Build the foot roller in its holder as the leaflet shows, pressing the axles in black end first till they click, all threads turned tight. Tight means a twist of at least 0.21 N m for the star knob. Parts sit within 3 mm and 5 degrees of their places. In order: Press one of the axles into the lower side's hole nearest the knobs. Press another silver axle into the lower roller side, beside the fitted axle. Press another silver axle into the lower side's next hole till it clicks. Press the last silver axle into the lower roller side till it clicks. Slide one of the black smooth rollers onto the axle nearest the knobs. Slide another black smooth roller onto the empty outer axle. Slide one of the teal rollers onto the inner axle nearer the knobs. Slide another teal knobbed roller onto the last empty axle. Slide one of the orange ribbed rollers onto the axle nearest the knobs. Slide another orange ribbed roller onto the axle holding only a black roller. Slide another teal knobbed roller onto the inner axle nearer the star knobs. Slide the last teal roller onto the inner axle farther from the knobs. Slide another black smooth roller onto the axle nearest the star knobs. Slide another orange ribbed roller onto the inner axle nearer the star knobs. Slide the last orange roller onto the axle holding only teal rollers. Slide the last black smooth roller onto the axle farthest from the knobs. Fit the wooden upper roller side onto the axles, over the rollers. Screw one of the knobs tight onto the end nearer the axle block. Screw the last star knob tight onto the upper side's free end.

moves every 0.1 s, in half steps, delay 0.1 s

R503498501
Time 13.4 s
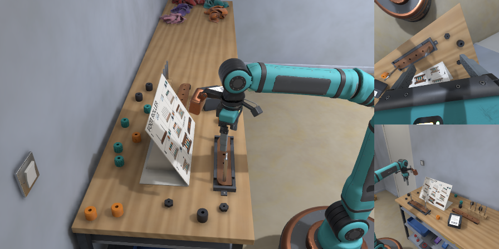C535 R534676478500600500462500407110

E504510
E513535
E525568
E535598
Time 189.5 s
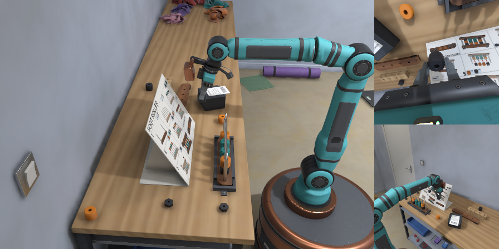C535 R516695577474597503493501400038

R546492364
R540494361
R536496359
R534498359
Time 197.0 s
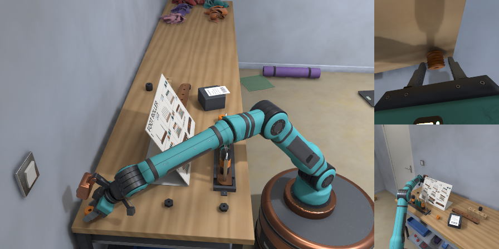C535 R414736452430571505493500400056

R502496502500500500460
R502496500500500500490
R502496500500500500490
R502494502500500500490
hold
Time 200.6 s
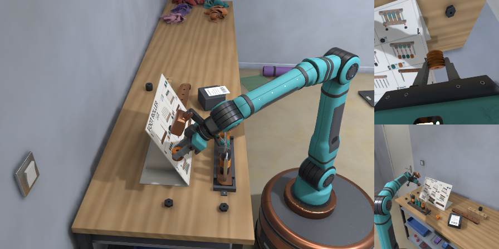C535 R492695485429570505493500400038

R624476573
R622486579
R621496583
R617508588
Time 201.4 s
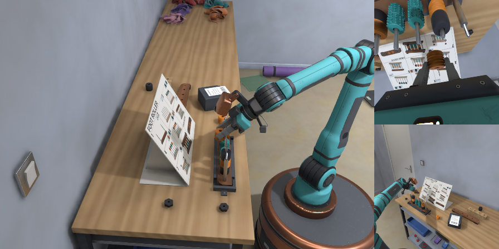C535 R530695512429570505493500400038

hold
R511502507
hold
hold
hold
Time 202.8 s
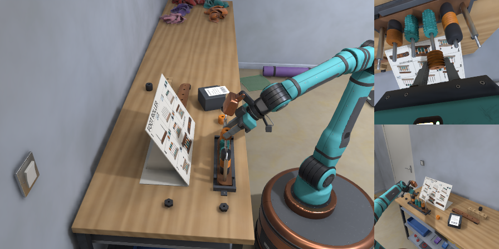C535 R535698516430571505492500400038

R502580500
R502572500
R502548500
R504522500
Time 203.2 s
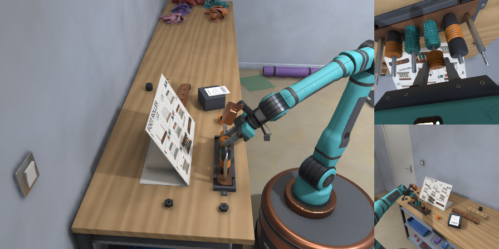C535 R535710516429571505492500400038

hold
hold
hold
R502500500500500500510
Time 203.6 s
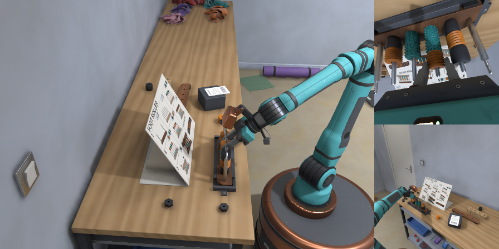C535 R535712516429571505492500400038

R502500500500500500506
hold
hold
R500480502
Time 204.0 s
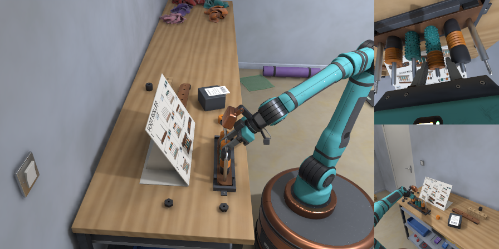C535 R535713516429571505492500400044

R498448504
R483430519500500494500
R457438545499500484500
R436464575498500476503
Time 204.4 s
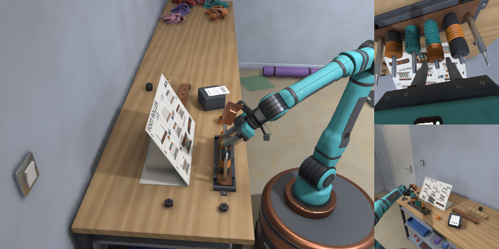C535 R534707517430571505493500400044

R429490596498500472500
R444508612498500470500
R469522623500500470500
R496532631499500466503
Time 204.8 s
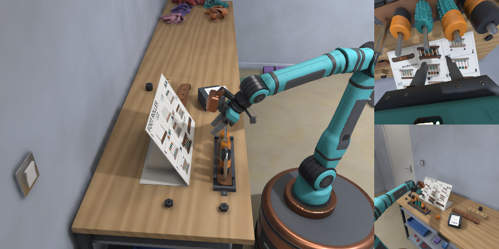C535 R523703531442581504493500400047

R518538631499500462500
R533544630497500460500
R543546629497500460500
R551548627497500462503
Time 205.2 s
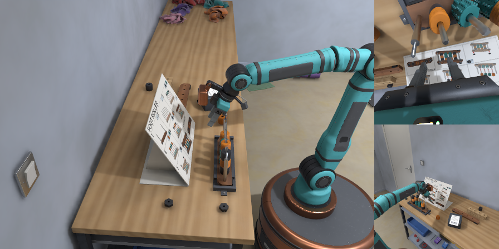C535 R524710553460592502493500400050

R555548627500500464500
R558548624500500466500
R558546624500500466500
R556544619500502468503
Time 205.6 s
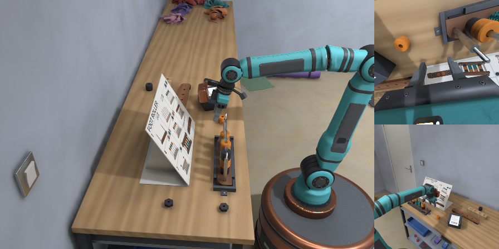C535 R532718574480598500494499400053

R553540609500502470500
R542532585500500476500
R528518550
R514508521503500492500
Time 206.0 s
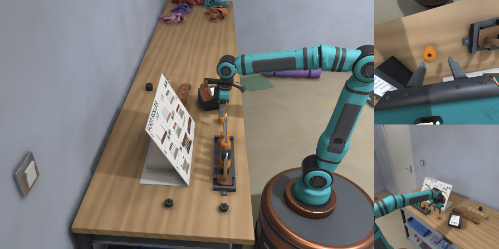C535 R540725593496600499493499400056

hold
hold
R502498500
R502502500500500500500
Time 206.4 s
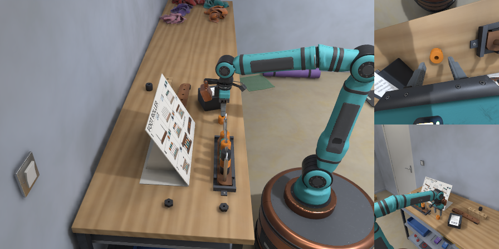C535 R541726595500600500493500400056

R502524500
R502546500
R502554500
R502546500
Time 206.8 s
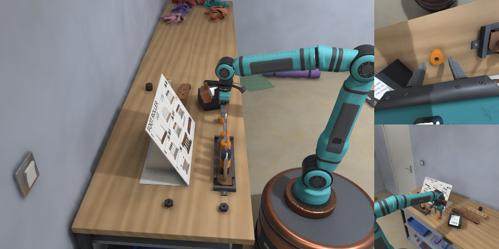C535 R541729596500600500493500400056

R502528500
R502514500
hold
hold
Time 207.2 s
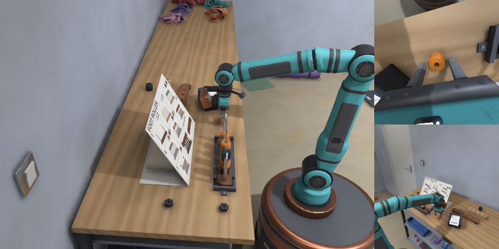C535 R541736596500600500493500400056

hold
R502498500500500500460
R502498500500500500460
R502498500500500500460
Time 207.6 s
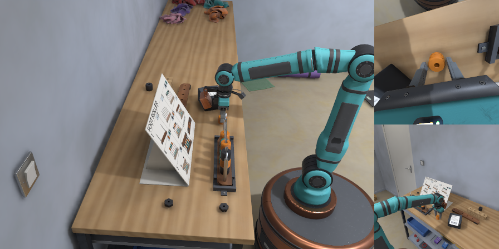C535 R541736596500600500493500400039

R502498500500500500490
R502498500500500500490
R502498500500500500490
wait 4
R497470492
R493442480
R481422453
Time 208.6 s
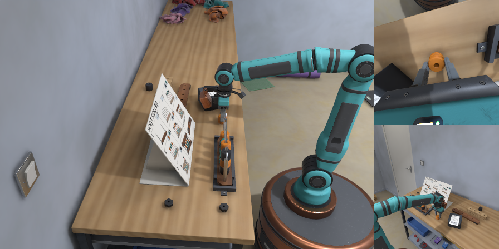C535 R541734595500600500493500400038

R469420428
R458422411
R453424403
R453424401
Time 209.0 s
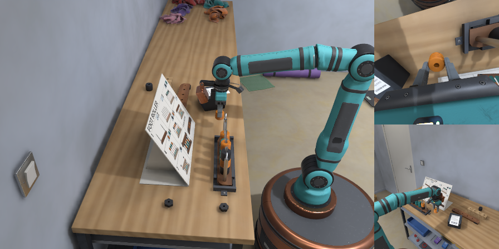C535 R536721584500600501493501400038

R455426401
R457426401
R461428398
R467428394
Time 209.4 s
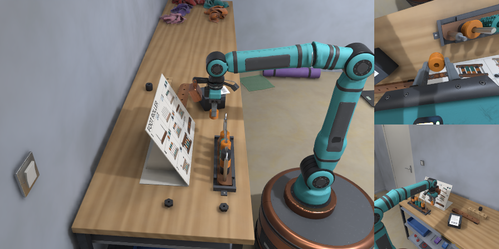C535 R528709567500600501493501400038

R476430391
R492436388
R514444389
R545460393
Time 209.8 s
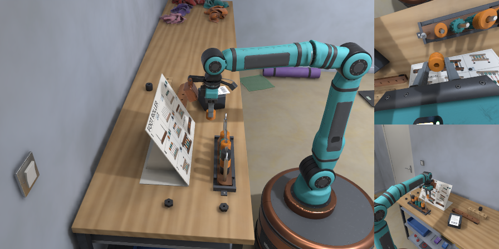C535 R524698549500600501493501400038

R569478403
R579498420
R570512439
R546514463
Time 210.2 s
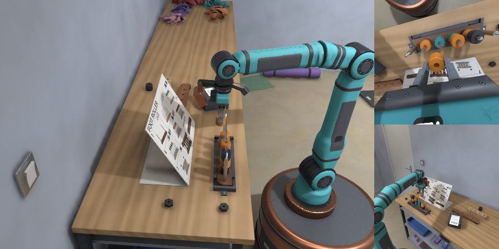C535 R534695533500600501493501400038

hold
R510502495
hold
R504498502
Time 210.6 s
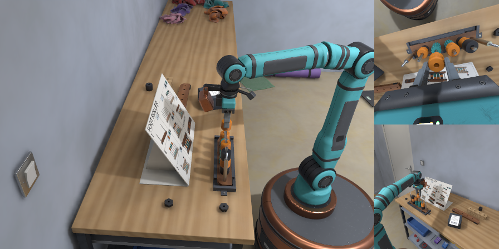C535 R538696529500600500493500400038

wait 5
R502504502
R502510502
R502520502
R502530502
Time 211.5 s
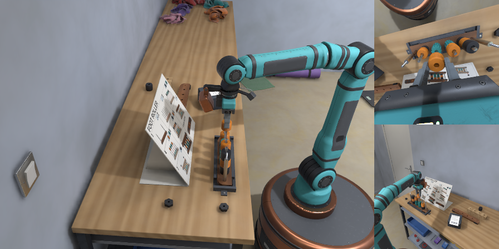C535 R538697529500600500493500400038

R502556502
R504578502
R502572500
R502548500
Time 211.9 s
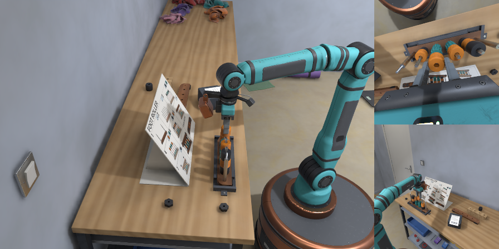C535 R538706530500600500493500400038

R502522500
hold
R504500502
hold
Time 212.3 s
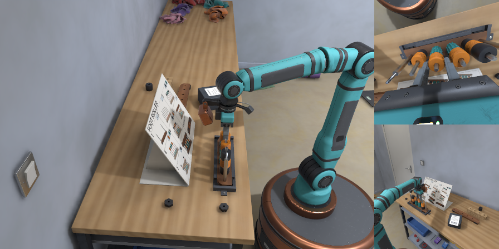C535 R538712529500600500493500400038

hold
R502500502500500500510
R502500502500500500506
hold
hold
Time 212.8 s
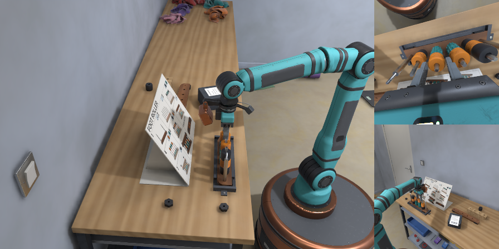C535 R538712530500600500493500400044

R502480502
R500448506
R494420526
R482408557
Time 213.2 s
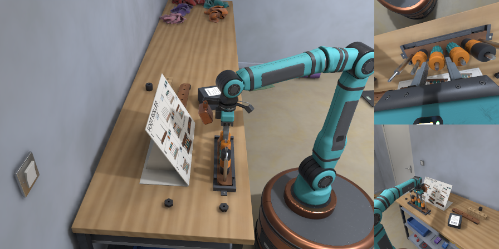C535 R538710530500600500493500400044

R474410586
R467414603
R465418609500500500503
R462422611
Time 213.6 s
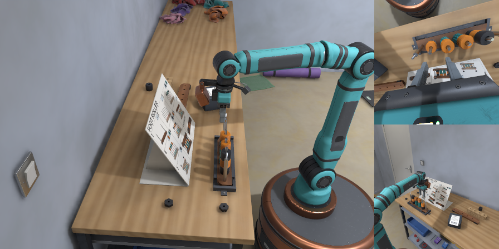C535 R534695542500600500493500400044

R458430615
R452442618
R446458620
R438476623
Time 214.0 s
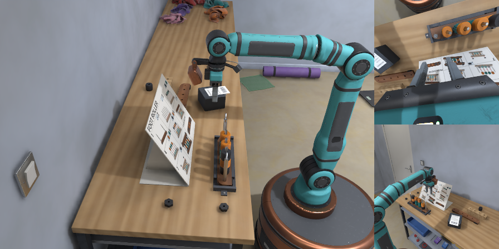C535 R526683560500600499493499400047

R434494623
R430508621
R426522617502500500503
R426532615
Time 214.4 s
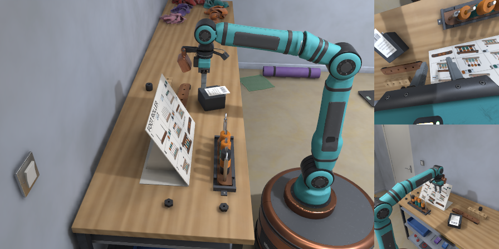C535 R515681581500600499493499400047

R424542612
R424546610
R423550608
R425552606
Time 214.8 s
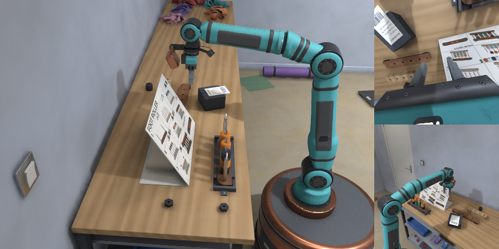C535 R502687599500600499493499400050

R425554603
R425552604
R423552604502500502503
R425552603
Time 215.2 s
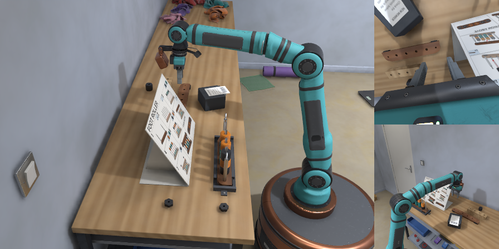C535 R489696617500600499493499400050

R425552606
R425552604
R425552606
R425552604
